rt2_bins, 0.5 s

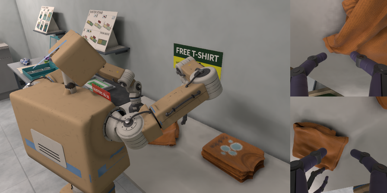R 460 -240 972, 10 20 -98, -78 -60 -20, 46, tips 0 -31 146, 0 31 146. L 396 -20 869, -19 -25 -95, 76 -65 2, 45, tips 0 31 146, 0 -31 147. Base. Camera -428 -670 1579, 72 53 -44, 57 -82 -5

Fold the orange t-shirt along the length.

0 128 128 128 128 128 128 164 128 128 128 128 128 128 128 128 103 128 131 134 165 128 128 128 128 128 128 128 128 128
